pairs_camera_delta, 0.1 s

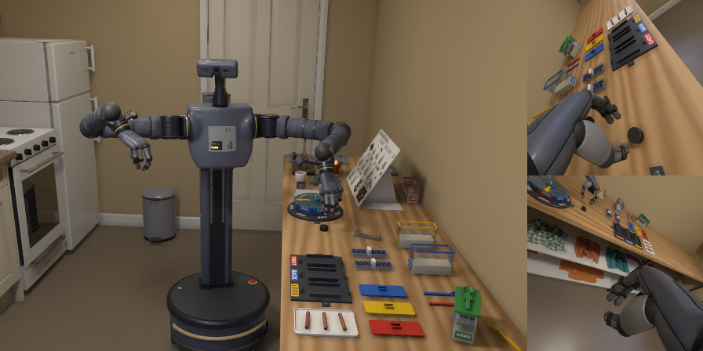R -442 -34 1801, 3 96 29, 89 10 -44, 15, tips 15 32 124, 23 62 126, 7 62 125, -10 40 66, -22 39 59. L 232 127 1857, -3 95 30, -20 -30 93, 40, tips 15 -20 124, 23 -75 125, 6 -75 125, -10 -40 66, -21 -39 60. Base. Camera 744, 3 -96 -29

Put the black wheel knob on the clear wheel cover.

R: position x=+0 y=+0 z=+0 grip=+1 index index_x=+0 index_y=+0 index_z=+0 middle middle_x=+0 middle_y=+0 middle_z=+0 ring ring_x=+0 ring_y=+0 ring_z=+0 little little_x=+0 little_y=+0 little_z=+0 | L: position x=-1 y=+18 z=+2 rotation rx=+0.2 ry=-12.4 rz=-3.7 grip=+1 thumb thumb_x=+0 thumb_y=+2 thumb_z=+0 index index_x=+0 index_y=+0 index_z=+0 middle middle_x=+0 middle_y=+0 middle_z=+0 ring ring_x=+0 ring_y=+0 ring_z=+0 little little_x=+0 little_y=+0 little_z=+0 | base forward=+0 left=+0 turn_left=+0.0
